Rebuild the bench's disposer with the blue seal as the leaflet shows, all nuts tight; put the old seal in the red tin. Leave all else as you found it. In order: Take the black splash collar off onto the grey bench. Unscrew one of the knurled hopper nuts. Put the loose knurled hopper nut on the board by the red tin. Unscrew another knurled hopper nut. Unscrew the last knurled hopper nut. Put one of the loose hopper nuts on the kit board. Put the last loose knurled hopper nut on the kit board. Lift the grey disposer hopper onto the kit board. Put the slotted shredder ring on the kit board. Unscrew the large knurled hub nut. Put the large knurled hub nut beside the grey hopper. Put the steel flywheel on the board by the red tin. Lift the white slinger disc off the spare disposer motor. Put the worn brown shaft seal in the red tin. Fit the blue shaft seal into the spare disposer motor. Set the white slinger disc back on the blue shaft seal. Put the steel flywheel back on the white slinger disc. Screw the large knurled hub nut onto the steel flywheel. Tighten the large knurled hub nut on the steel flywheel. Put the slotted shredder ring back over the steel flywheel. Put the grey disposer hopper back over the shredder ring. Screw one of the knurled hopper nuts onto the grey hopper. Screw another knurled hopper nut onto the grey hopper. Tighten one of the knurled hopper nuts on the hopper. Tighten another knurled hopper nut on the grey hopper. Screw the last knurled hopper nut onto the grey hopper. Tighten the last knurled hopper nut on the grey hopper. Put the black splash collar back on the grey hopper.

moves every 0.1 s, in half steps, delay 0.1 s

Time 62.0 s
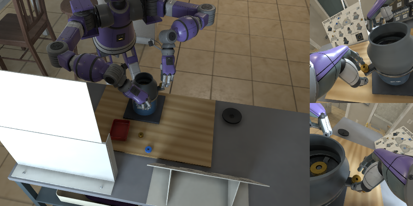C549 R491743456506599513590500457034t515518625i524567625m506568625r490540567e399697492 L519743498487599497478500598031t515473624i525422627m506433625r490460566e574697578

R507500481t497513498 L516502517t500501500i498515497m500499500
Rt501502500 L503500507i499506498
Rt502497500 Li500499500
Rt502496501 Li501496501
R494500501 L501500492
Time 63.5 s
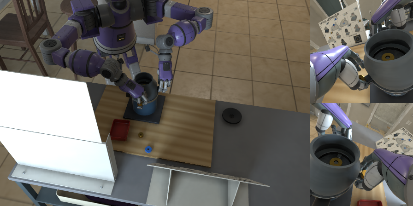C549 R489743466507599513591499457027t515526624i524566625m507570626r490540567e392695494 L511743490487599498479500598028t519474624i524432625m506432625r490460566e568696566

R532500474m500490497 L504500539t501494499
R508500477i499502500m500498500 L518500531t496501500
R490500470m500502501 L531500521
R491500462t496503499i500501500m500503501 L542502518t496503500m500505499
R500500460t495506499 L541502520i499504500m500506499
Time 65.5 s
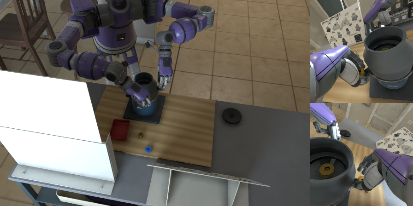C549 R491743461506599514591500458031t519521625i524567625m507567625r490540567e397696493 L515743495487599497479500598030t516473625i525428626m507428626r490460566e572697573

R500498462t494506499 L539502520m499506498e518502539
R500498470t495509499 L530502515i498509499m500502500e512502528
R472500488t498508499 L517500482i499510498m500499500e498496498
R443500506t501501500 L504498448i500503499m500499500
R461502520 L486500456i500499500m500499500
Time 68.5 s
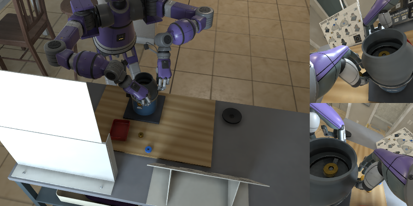C549 R492743463506599513591500458028t517524624i524568625m506566625r490540567e397696493 L513743494487599497478500598027t517473624i523432625m507429626r490460566e570696569

R490500470m500501500 L530500519
R491500462 L540500518m500504498
R499500464t497507499m500501500 L539502520m500505498
R502500472t499508499 L528504516t500501500i499509499m500501500
R470500487t500506499 L515502482i500507499
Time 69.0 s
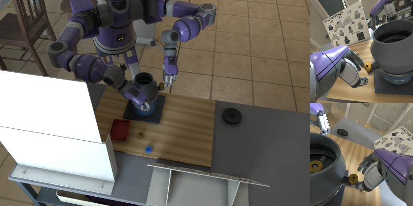C549 R491743455506599513591500458026t514526624i524568625m506567625r490540567e399697492 L521743498487599497478500598026t515474624i524432625m507433625r490460566e574697578

R443500504t500501500 L504500446i500501499e485492465
R461500520t501499500 L485500453i500499500
R501500535e485490504 L470498481
R520500541t501498500e498484502 L468500495i500499501
R520500541e502488500 L467498493
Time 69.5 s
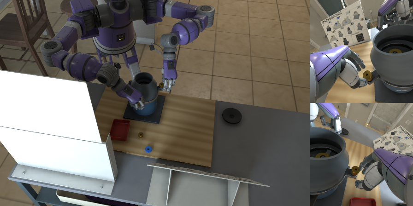C549 R486743461507599512590499457028t515526624i524573626m506567625r490540567e392696494 L517743490487599498478499598030t512478624i524433625m507432625r490460566e571696570

R509500536e500496500 L468498485t504496500
R504502525 L476500482t505492500
R521502505m500493499 L487500506t503490499
R535502485m499491498 L497500534t501492499
R513500480 L511498532t499498500
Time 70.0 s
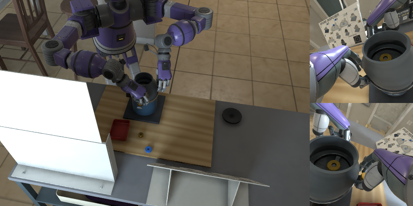C549 R491743464506599513591500458026t515525624i524568625m506567625r490540567e395695493 L512743492487599497478500598024t517471624i524432626m507432625r490460566e569696568

R481498481m500500499 L525496512t498502500
R476500486m500502500 L516498502
R489500494 L506500499
Rm500501501
hold
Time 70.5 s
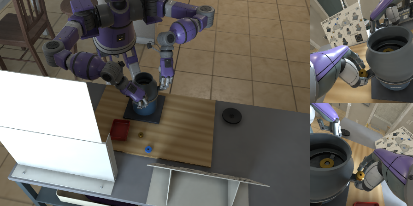C549 R488743462507599513591500458027t515525624i524568625m506568625r490540567e394696494 L515742492487599497478500598027t515474624i524432626m507432626r490460566e571697571

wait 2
Rt500504500i500495500m500495500 Lt500495500i500506500m500506500
Rt500510500i500490500
Ri500495500m500494500 Lt500495500i500507500m500506500
Rt500498501i499500500m500494500 Lt500500499i500502499m500501499
Rt500503499i499496499m500497499r500500499 Lt500493498i499505498m500504498r500500499
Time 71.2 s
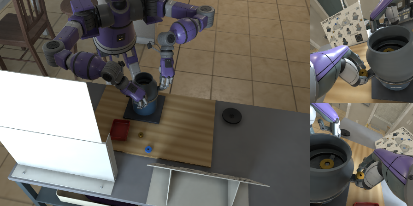C549 R488743462507599513591499458019t515529625i524564626m506563626r490540567e394696494 L515742492487599497478500598019t515471625i524437626m507437626r490460566e571697571

Rt501510497i499492498m500495497r500500497 Lt501486496i499507497m499506497r500500497
R500502500t501517494i499490497m500494496 L500500502t502482495i498509497m499508497
Rt501512497i499493498m500495498r500500497 Lr500500497
R500498500500492500500t501512497r500500497 L500498500500492500500i498510497r500500497
R500496500500480500500t501511497r500500497 L500496500500480500500
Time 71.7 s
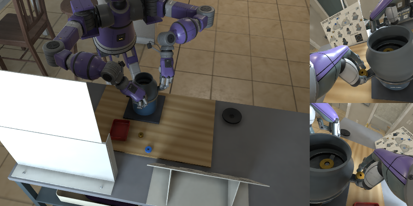C549 R488743462506599513591500458017t515530624i524562626m506563625r490540563e394696494 L515743493487599497478500597016t515469624i524437625m506438625r490460562e571697570

R500494498500472500500i498493498r500500497 L500494500500472500500t501485495r500500497e489488482
R500494500500468500500 L500494500500468500500
R500494500500468500500t501512496r500501497 L500494500500468500500r500499497
R502496500500470500500t502514495i499491497m500494497 L498494500500470500500
R500494500500478500500t502516495i499490497m500493497r500501498 L498492500500478500500
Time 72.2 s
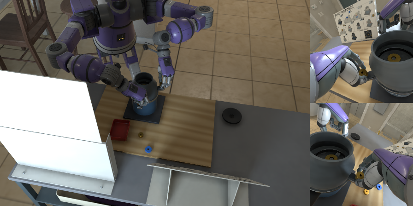C549 R488741462503599514599500484017t515530624i524562626m506563625r490541558e399699492 L515741493488599494453500588016t515469624i524438625m506438625r490459558e568694565

R500492500t501511497i499493498m500495498r500501498 L500492500r500499498
R500478498e506482499 L503484505500502498500
R501450496r500501499 L511470510500510498500
R505452482500506500500r500501499 L523474520500518500500
R510488461500512500500 L536498528500526500500
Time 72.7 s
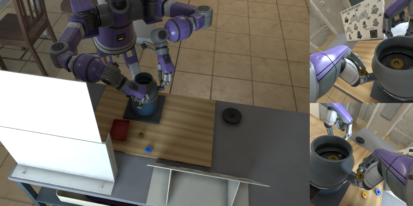C549 R488734461502599514600499491017t515530624i524562626m507562625r490542556e401695492 L516736494489599493450500587016t515469624i524438625m506438625r490458556e569692569

R513530451500512500500 L540524530500530500500e534518568
R511564455500512500500t502513497i499493498 L534546527502526500500e529524561
R507586469500508500500t502514496i498492498m499494498 L523566520502520502500e521532548
R503596480498506500500t502516495i498491497m499494497 L516584513500514502500e511538532
R503602490t502517495i498490497m499493497 L513596510500510500500e507542521
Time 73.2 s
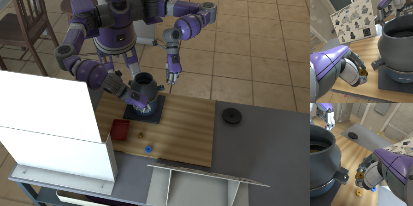C549 R491748451503599514598499481017t515530624i524562626m506562625r490543555e407703491 L525747501487599497471499596016t515469624i524438625m506438625r490458556e576700583

R503602492500502500500m500493497 L513600510500508500500e504542515
R501594494t502514496i499491497m500495498 L511594510500508500500
R501574494t502512496i499492497m500496498 L509576507498506500500
R501556496498502500500t501511497i499493498 L505558505
R500542498 L504542503500502500500
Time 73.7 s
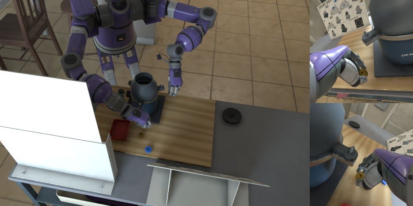C549 R491772449503599514598500480017t515530624i524562626m506562625r490543555e411716492 L528772503487599498478499598016t515469624i524438625m506438625r490458556e577710586

R500524500m500496499 L500524502
Re504498499 L500508500
hold
Rt502514496i498492497
Rt502512497i498493498
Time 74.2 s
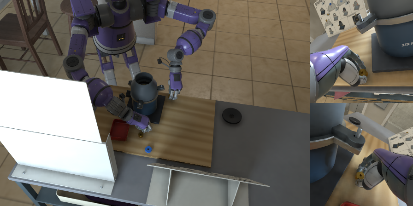C549 R491776449504599514598499479017t515530624i524562626m506562625r490543555e411716493 L528776503487599498479500598016t515469624i524438625m506438625r490458556e576711586

Rt501506498i499497499m500498499 Lt501492498i499505499m500504499
Rt499500500i501500500m500500501 Lt500499500i500501500m500501500
R500500500t500499500i501501500m500501500 L500498500t500501500i500499500m500499500
Rt500499500i500502500m500502500 Lt500501500i500499500m500498500
R500496500t500499500i500503500m500503500 L500490500t500502500i500498500m500497500
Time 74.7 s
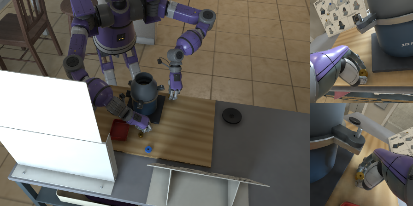C549 R491776449504599514598499479020t515528624i525563626m506563625r490543555e411716493 L528776503487599498479500598020t515471624i524436626m506437625r490458556e576711586

R500490500t500498500i500503500m500504500 L500476500t500502500i500497500m500497500
R500480500t500497500i500503500m500504500 L498454500t500509500i500491500m500491500r500501504
R500476500t500498500i500503500r500500501 L496432497t500514500i500486500m500486500r500502506
R500470500i499503500r500499505 L493416495t501517500i500483500m500483500r500502506e501458494
R500466500i499501500r500499506 L489406492500500498500t501518500i500483500m500483500r500501506e498452488
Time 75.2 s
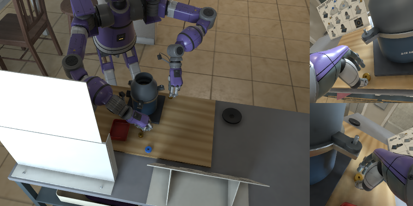C549 R491772449504599514598499479027t515525624i525568626m506568625r490543556e410714492 L527764503487599497479500598043t514482624i524424626m506425626r490460560e577705586

R500472500r500499505 L483402491t500518500i500483499m501483499e494454483
R500484500r500499505 L479400491502500498500t500518500i500483500m501482500r500500503e493452479
Rr500499504 L473406488502500498500t500515499i500485499m500484500
Rr500499503 L466408483501500496500m500490500
Rr500499502 L457414477501500494500
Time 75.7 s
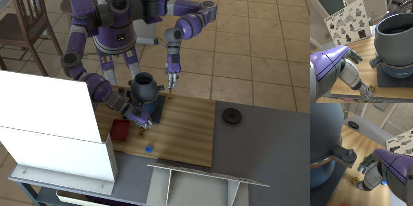C549 R491767449504599514598499479028t515525624i524568626m506568625r490541565e410712492 L522738500489599498479500598096t515509624i524397625m506397626r490460566e574693579

L450422472501500494500
L438430468501500494500e457446437
L430442465503500492500
L423454460503500490500
L419468458501500490500
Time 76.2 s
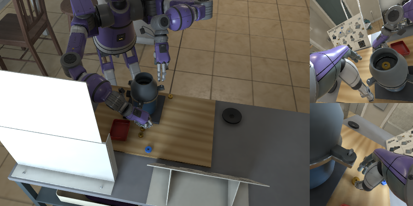C549 R491767449504599514598499479028t515525624i524568626m506568625r490540566e410712492 L506719492495600500478499598096t515511623i524396625m506395625r490460566e561680560

L431488463499500492500
L455512477
L477524489500500498500
L493524495e493502493
L498516500
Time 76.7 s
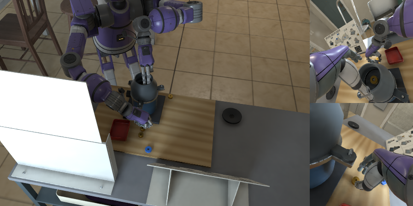C549 R491767449504599514598499479028t515525624i524568626m506568625r490540566e410712492 L493719485501600501478499598096t515511623i524396625m506395625r490460566e551678550

hold
hold
hold
hold
Rt500493501i500510500m500505501r500500501
Rt499474501i500531497m500521500r499502515
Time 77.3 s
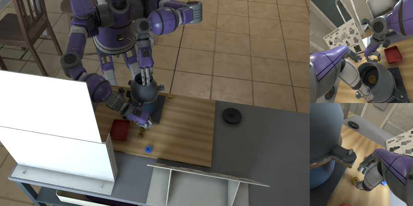C549 R491767449504599514598499479028t515525624i524568626m506568625r490540566e409712492 L493721485500600501478500598096t515511623i524396625m506395625r490460566e551678551

Rt498455493i499546490m500538496r497525542
Rt500450483i497548482m498550486r497562546
Rt498464482i497532484m498541483r498587519
Rt499482487r500566496
Rt502493494
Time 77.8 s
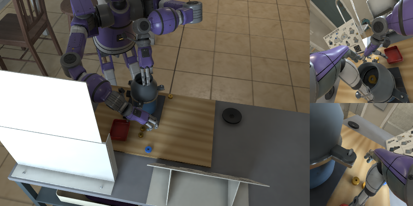C549 R491767449504599514598499479096t513465609i521629608m504628610r487622610e409712492 L493721485500600501478500598096t515511623i524396625m506395625r490460566e551678551

Rt503498497i500501499m500503498r501509495
Rt502503502i500497503m500498503r500498502 L500502498
R500498500t500509507i500491508m500492508r500491508 L500510498
Rt500509508i500495504m500496504r500495505 L498518498498500502500
Rt500510506i500494503m500497501r500495504 L498522498
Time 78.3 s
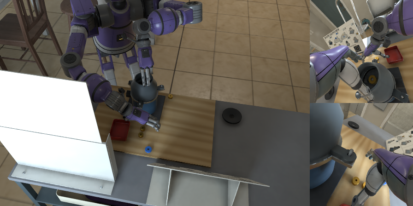C549 R491767449504599514598499479096t515471613i521623613m504624614r488623611e409712492 L493723485500600500478500598096t515511623i524396625m506395625r490460566e551679550

Rt500497498i500497502m500497502r500497502 L500522500
Rt500499499i500496503m500495504r500496503 L500518500
Rr500497502 L500512500
Rt500502502i500498502m500497503 L500506500
Rm500498501
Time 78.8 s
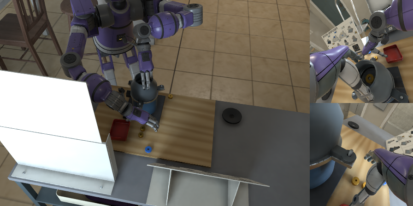C549 R491767449504599514598499479096t515472613i521619616m504620617r488619614e409712492 L493727485500600500478500598096t515511623i524396625m506395625r490460566e552682550

Rt500502501
Rt500503502i500498501m500499500
Rt500512505i500490504m500494502r500499501 Lt500494501i500503501m500503500
R500498500t500502502i500499501m499500500 Lt500489501i500508501m500508500
Rt500506503i500496502m500498501 Lt500486501i500511501m500512500
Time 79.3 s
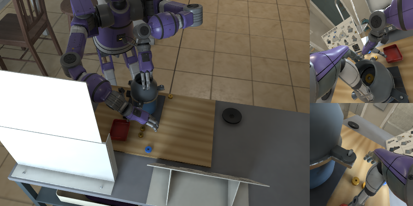C549 R491767449504599514598499479096t515480618i521613619m504615619r488619615e409712492 L493727485500600500478500598096t515508624i524398625m506397625r490460566e552682550

Rt500496498i501504498m500502500 Lt500501500i500510499m500512500
Lt500499500i500497499m500501500
Lt500483501i499501501m500504500r500499499
Lt501465500i499509502m500509500r500500497
Rt500499500 Lt502459497i499517502m500518499
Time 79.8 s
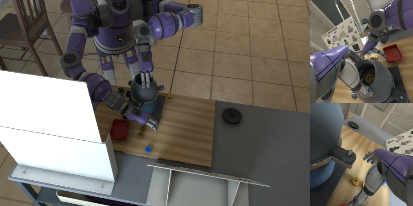C549 R491767449504599514598499479096t515477617i521616617m504617619r488618615e409712492 L493727485500600500478500598083t515502624i524403626m506403625r490460565e552682550

Lt502462498m500519499r500500497
Lt502462496i499518501m500520498r500500497
Lr500500497
L500494498r500500497
L500486498r500499497
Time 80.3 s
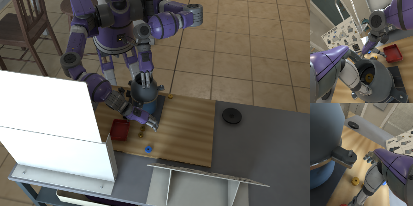C549 R491767449504599514598499479096t515477617i521616617m504617619r488618615e409712492 L493727485500600500478500598081t515500624i524405626m506404625r490460560e552681550

L500478500
L500470500
L498464500i498517501r500499498
L502460498
L515456496
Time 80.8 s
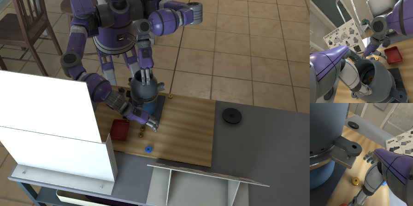C549 R491767449504599514598499479096t515477617i521616617m504617619r488618615e409712492 L493719484500600500478500598081t515500624i524404626m506404625r490458556e551678551

L533456493r499499499e510480518
L561476485e524494526
R500494500 L584492476e534510529
R500472500 L597504474e536520530
R502444502500502500500 L597504474e534522529
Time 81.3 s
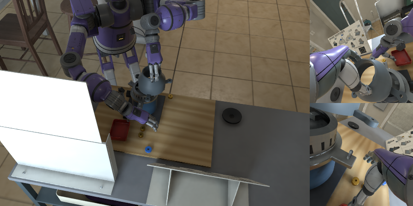C549 R491766449504599514598499479096t515477617i521616617m504617619r488618615e409710492 L507713480500600500478500598081t515500624i524404626m506404625r489457555e558678557

R500422512500508500500 L595506476e530522527
R500414524498514502500 L591508475e525518524
R502420539497522504500 L589518475498498500500e521518521
R504426551497530504500 L586530477
R504438557495534503500 L561550485
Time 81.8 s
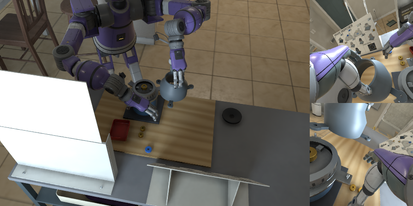C549 R492743457504599511593501463096t515477617i521616617m504617619r488618615e401696492 L535717473499600499478501598081t515500624i524404626m506404625r489457555e564684563

R505442559495536503500 L540574490
R505458559495536503500e488444512 L521588493
R505472559495536503500e499450510 L515592496
R505482561495538503500e507454509 L510596498
R505488561497538506500 L509592497
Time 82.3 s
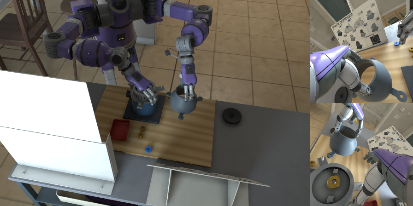C549 R493733471503600504577500437096t515477617i521616617m504617619r488618615e398682495 L542738471500600499478501597081t515500624i524404626m506404625r489457555e567695565

R507488562497538506500 L509582497
R506494557495536503500 L508568499
R506508543496526501500 L504548499
R504524529500516502500 L500532500e499508496
R500528512502508502500 L498516500
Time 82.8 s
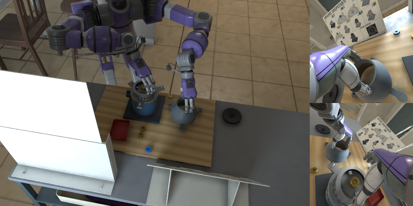C549 R494733485501600500555499417096t515477617i521616617m504617619r488618615e405677496 L543757471499600499478501597081t515500624i524404626m506404625r489457555e568703565

R499522504
R500510500
hold
hold
hold
R500510500 Lt501481500i499509501m500510500
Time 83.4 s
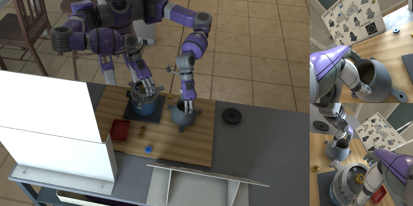C549 R494737486500600500554500416096t515477617i521616617m504617619r488618615e406678495 L543758471500600499478501597081t515500624i524404626m506404625r489457555e568703565

R500520498498500502500 L500498500t501500500i500501500m500501500
R500524498e504502499 Lt500501500i500499500m500499500
R500524500 L500496500t500501500i500498500m500498500
R500524502 L500490500t499500500i500498500m500498500
R500520502 L500480500t500501500i500498500m500497500
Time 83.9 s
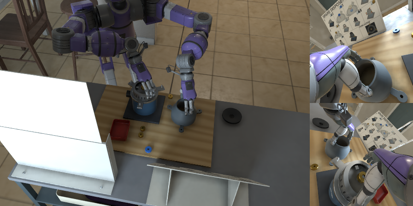C549 R494742485500600499554500416096t515477617i521616617m504617619r488618615e407680494 L543757471500600499478501597086t515503624i524402626m506402625r489457555e568703565

R500516500 L500470500t500502500m500498500
R500512500 L500464500i500501500m500499500
L500476500t500503500i500501500r500502504
L500490500r501503506
Lt500501501i500499500r501502508
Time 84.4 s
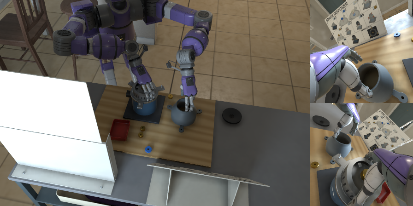C549 R494745486500600499554500416096t515477617i521616617m504617619r488618615e407682494 L543750471500600499478501597091t515506624i524402626m506400625r489459558e568700565

hold
Lm501500500r500500504
Li498499500m500507500
Lt500502499i496497499m499525493
Lt500504499i493495499m499547474
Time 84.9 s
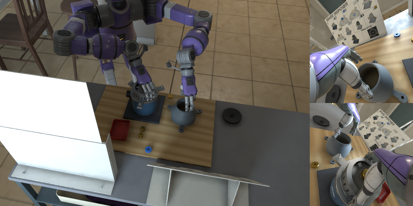C549 R494745486500600499554500416096t515477617i521616617m504617619r488618615e407682494 L543750471500600499478501597087t515507625i522399626m506410624r490460565e568700565

Lt500505498i493495498m500544458r500500501
Lt500504499m501528460
Lm501510480
Lm501502493
Lm500501495
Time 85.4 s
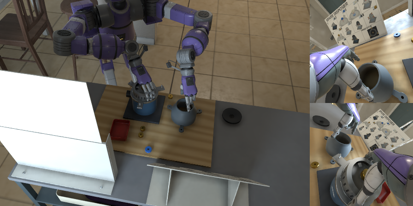C549 R494745486500600499554500416096t515477617i521616617m504617619r488618615e407682494 L543750471500600499478501597072t515513623i515395624m506456579r490460566e568700565

hold
Rt500501500m500498501r500497501 Lt500498501i500506502
Rt500505503i500497503m500495503r500494504 Lt500493502i500513502
Rm500495503r500495503 L500498500t500488501i500516501
Ri500495503m500495503r500495503 Lt500487501i500512500
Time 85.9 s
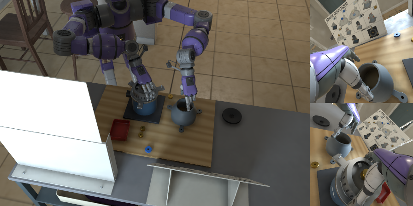C549 R494745486500600499554500416096t515479618i521616619m504614621r488614618e407682494 L543750471500600499478501597063t515508624i515405626m506457574r490460566e568700565

Rt500497498i500492504m500495503r500494503 Li500510500
Rt500497498i500497501m500495503 Li500512500
Rm500495502r500495502 Lt500496498i500511500
Rm500495501r500496501 Lt500492499i500504500
Rm500495500r500496500 Lt500490500i500503500
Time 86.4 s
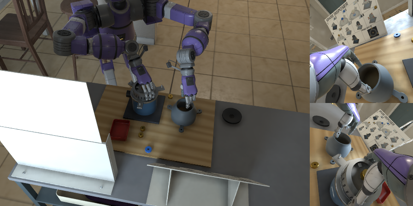C549 R494745486500600499554500416096t515477617i522611621m504607625r488606621e407682494 L543750471500600499478501597038t515493624i515423626m506457574r490460566e568700565

Rt500502501m500499500r500499500 Lt500489500
Rt500510504i499495502m500497501 Lt500497500i500507499r500500499
Rt500518506i499490503m500495501 Lt500501500i500501500r500499500
Rt500520505i499488503m500492501 Lt500497500
R500502498m500490501r500499500 Lt501492499i501505499m500500499r500500499
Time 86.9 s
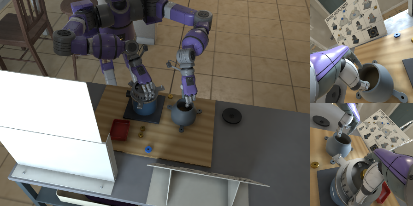C549 R494745486500600499554500416096t515485621i521608622m504607625r488605621e407681494 L543750471500600499478501597030t515486624i515426625m506457574r490460566e568700565

Rt499516503i500487504m500487501r500494501 Lt500499500i500499500m500499500r500501500
Rm501486502 Lt500499500
Rt498514503 Lm500500501r500500501
R500496498
R500488500
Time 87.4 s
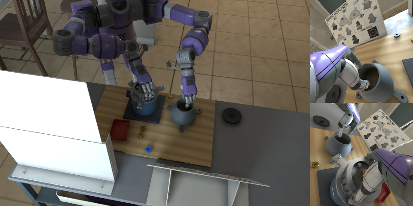C549 R494745486500600500554500416096t516486621i522608622m504606625r488604621e407681494 L543750471500600499478501597026t515482624i515425625m506456574r490460566e568700565

R500470500
R500452500
R492440501t497516503m501488501 L491492503499504496500
R480438501500502500500e474464514 L479482507498510490500
R451452501500508500500 L464474511497516481500
